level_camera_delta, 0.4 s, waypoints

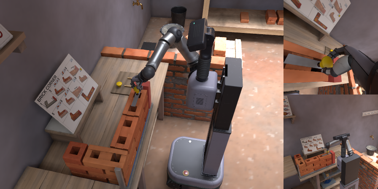R -102 1059 1067, -1 100 0, -72 0 69, 36, tips 12 14 104, 20 62 105, 5 62 105, -8 36 47. Base. Camera 1344, -5 72 69, 100 7 0

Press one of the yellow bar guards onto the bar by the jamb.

R499492500501500499486t504536487i498480495m500482494r500500500 B500500500
